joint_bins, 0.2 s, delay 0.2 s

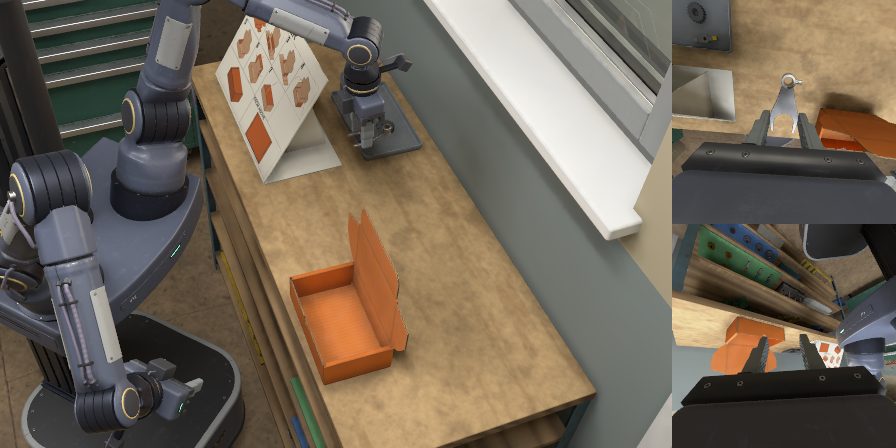R joints -19 35 -58 103 49 82 34, 410 -229 998, -2 71 -71, -100 0 2, 44. L joints -32 19 -54 91 -6 68 31, 440 358 1087, 3 4 -100, 76 -65 0, 39. Torso joints 542. Base. Camera 942 -772 2210, -29 60 -75, 88 47 3

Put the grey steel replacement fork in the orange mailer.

128 128 128 128 128 128 128 102 111 137 130 121 132 137 146 68 128 128 128 128
